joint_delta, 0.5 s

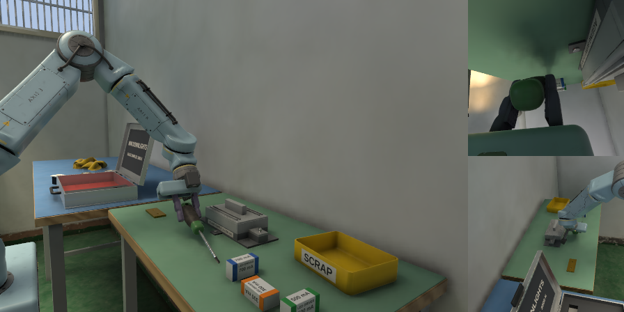R joints -30 36 -39 114 -35 46 98, 509 -100 53, -5 -58 -81, 100 -8 1, 32. Torso joints 430. Base. Camera 192 -733 278, 56 82 -12, 83 -56 1

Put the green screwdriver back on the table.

R502537513508523454534515 B500500500
